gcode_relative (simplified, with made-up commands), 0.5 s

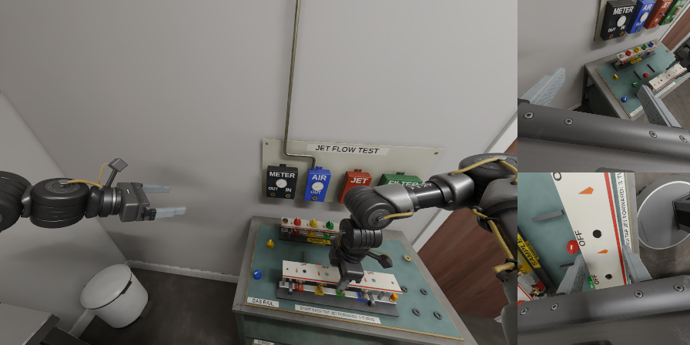R 380 -299 148, 0 0 -100, -96 27 0, 53. L 535 182 387, 48 -73 -49, -83 -56 1, 110. Base. Camera 138 -10 718, 83 -11 -55, -14 -99 0

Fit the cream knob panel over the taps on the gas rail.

T1 G91 G1 X-1.5 Y2.7 Z-16.5 A0.0 B0.0 C0.0 S43.3
